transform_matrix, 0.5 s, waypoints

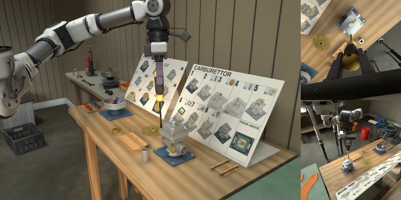R 704 33 277, 1 0 -100, -45 -89 -1, 31. Base. Camera 341 -644 462, 41 85 -32, 90 -44 -3
matrix: 0.892 -0.451 0.013 0.704 -0.451 -0.893 0.003 0.033 0.010 -0.009 -1.000 0.277; gripper: 0.031
base: 0.000 0.000 0.000

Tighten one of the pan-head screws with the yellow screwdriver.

matrix: -0.007 -1.000 0.011 0.704 -1.000 0.007 0.009 0.032 -0.009 -0.011 -1.000 0.276; gripper: 0.022
